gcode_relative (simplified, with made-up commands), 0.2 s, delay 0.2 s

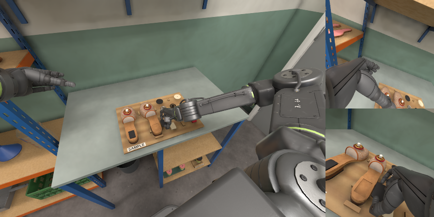R 457 -224 55, 5 31 -95, 99 -14 0, 22, tips 14 15 91, 14 63 91, 5 37 57, -8 35 51, -18 34 46. L 515 53 359, 19 -82 -55, -92 -34 18, 81, tips 13 10 103, 18 -89 104, 3 -89 105, -11 -90 102, -24 -88 86. Camera 124 -39 562, 60 -33 -73, -48 -88 0

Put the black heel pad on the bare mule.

T1 G91 G1 X2.6 Y18.6 Z-2.0 A0.7 B0.2 C0.5 S6.8
